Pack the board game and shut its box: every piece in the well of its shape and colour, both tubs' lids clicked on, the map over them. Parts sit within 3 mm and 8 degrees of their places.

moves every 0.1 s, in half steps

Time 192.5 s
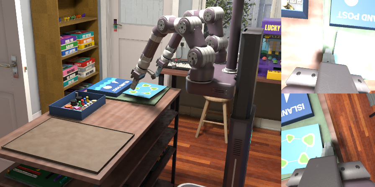C520 R528661794460589522548499588000e578555747 L489661721464591519548500588000e536555673

R493544494 L506546504
R490556491 L507558506498500501500
R490550491 L506552509
R494534490 L507536508
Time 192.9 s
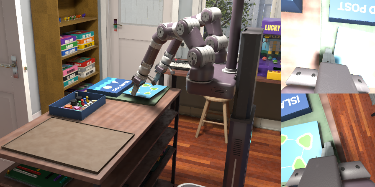C520 R525672793460589522548499588000e576564747 L490673723464592518547501588000e535565675

R496516489 L507518506
R496504489 L507506506
R495500487 L507502508
R494500485 L508500510
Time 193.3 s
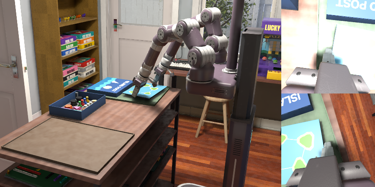C520 R524673791460589522548499588000e575567746 L491674725464591518547501588000e536568677

R494498485 L508498510
L505496507
R499498492
hold
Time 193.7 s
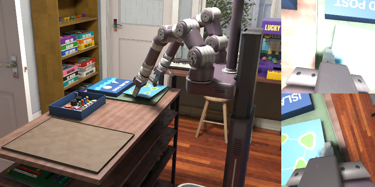C520 R524674790461589523548498588000e575567745 L491674725464591517547502588000e536568678

hold
R499490492 L503490503
R499480492 L503480503
R499462492 L503460503
R499450492 L503446503
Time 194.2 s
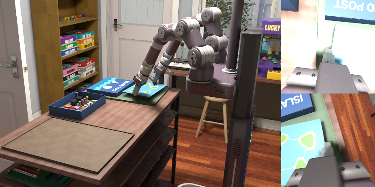C520 R524670790461589523548498588000e575563745 L491671725463591517547502588000e537565677

R499446492 L504444505
R499454492 L504452505
R499472492 L503470503
hold
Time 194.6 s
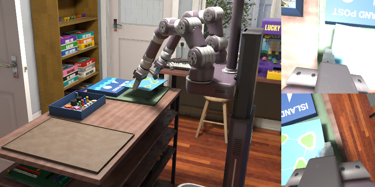C520 R524661790461589524548498588000e576555744 L492663725463591518547502588000e538558676

L501494504
hold
hold
B500501500
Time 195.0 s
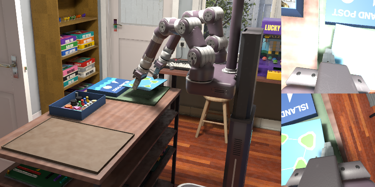C520 R524662790461589524548498588000e576555745 L491662725464591517547502588000e538558676

B503508500
L503496503 B507521500
B513536500
B517548500
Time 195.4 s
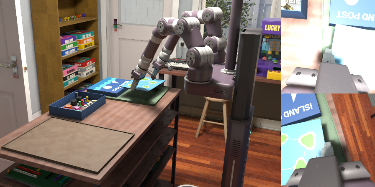C520 R519662785460589523548499588000e570555738 L487662720463591517547503588000e532558670

B519554500
B519555500
B517550500
B514540500
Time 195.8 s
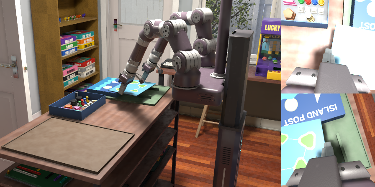C520 R502661766461589524548498588000e555555721 L470663701464592518547502588000e517558652

B509527500
hold
hold
hold
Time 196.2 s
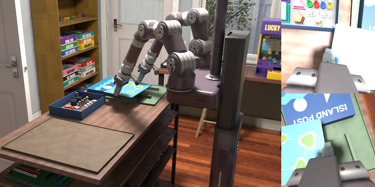C520 R498661760461589524548498588000e550555715 L465662696464592518547502588000e512558647

hold
hold
hold
hold
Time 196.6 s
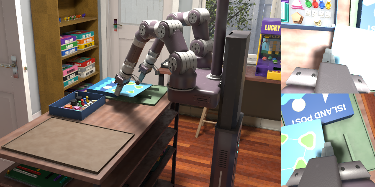C520 R498661761461589524548498588000e550555716 L466662696464592517547502588000e512558647

hold
hold
hold
hold
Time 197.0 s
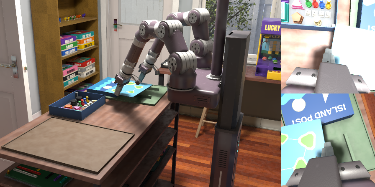C520 R498661761461589524548498588000e550555716 L466662697463591517547502588000e512558647

hold
hold
hold
hold
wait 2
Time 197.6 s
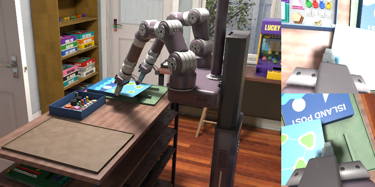C520 R498661761461589524548498588000e550555716 L466662696464591517547502588000e512558647

R477498481496498501500 L484496491
R453498469 L462496481
R429500457498496501500 L439498466504498499500
R415502450498494501500e450512483 L425498459502496499500
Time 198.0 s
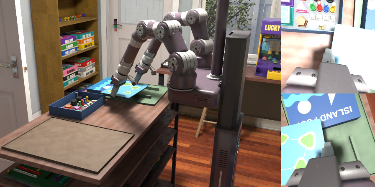C520 R490662757460589523547498588000e544555715 L459663692464592517547502588000e507558645

R409500446498494501500e454520475 L421498454503496501500
R409498446498496501500e457526472 L421496454503496501500
R408496448498496501500e448520478 L421496454e471504486
R406498449498496501500 L421496454503496501500
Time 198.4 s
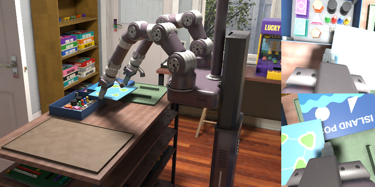C520 R472662748460589522544498590000e534559711 L442663682463592516544502590000e498560640

R406500447498494501500 L419498453
R406500447 L419498453502496499500
R406496447499496503500 L419498453503496501500
R408496446499496503500 L421498452503496501500
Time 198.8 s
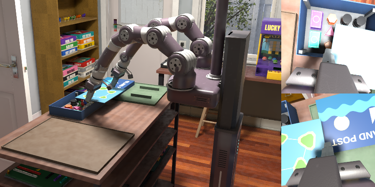C520 R453663739460589520542498591000e523564706 L425664672463592515542502591000e488563634

R408498446499494503500 L421498452503496501500
R408498448499494503500 L421498452503496501500
R408498448 L421498454502496499500
R409498450499496503500 L424498455500496500500
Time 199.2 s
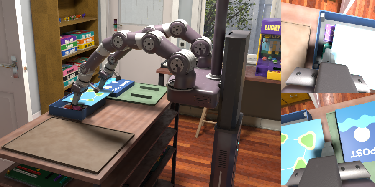C520 R434664729460589519539498592000e514574701 L408664662463592515539501592000e479570628

R422498456 L435496461501496502500
R440498464498496505500 L451496470
R467496477 L474496484503498501500
L494496496
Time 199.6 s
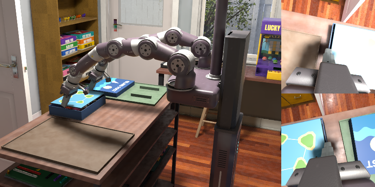C520 R421664723459589518538499593000e508585697 L397665655462592514537502593000e475577623

R498492494499498503500
R500494496
hold
hold
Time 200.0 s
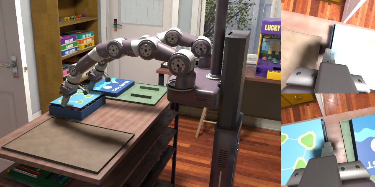C520 R421664723458589518537499593000e508586697 L397664655462591513537502593000e475577623

R500500496 L504502505
R502504495 L505508507
R502506495501500502500 L505510507
R500506496 L504508505
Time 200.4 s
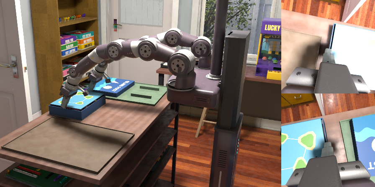C520 R421666723458589519537498593000e508587697 L397667655462591513537502593000e475579624

R501502497 L504504500504500499500
R504498500 L503498497
R506496504 L501496493
R507496508 L500496489
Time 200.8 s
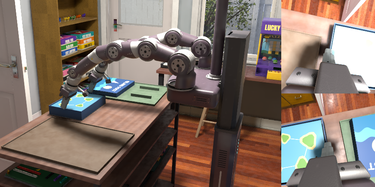C520 R421666723458589518537499593000e508587697 L396667655462591515537500593000e474580623

R507496512 L499498487
R507498512 L497498488
hold
R505498502
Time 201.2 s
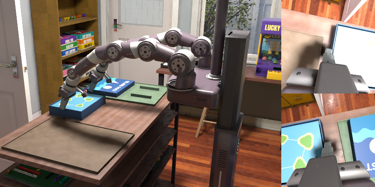C520 R422666725457589518537499593000e509587698 L396667653462591515537500593000e474580622

hold
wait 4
R504496500 L504496500
hold
hold
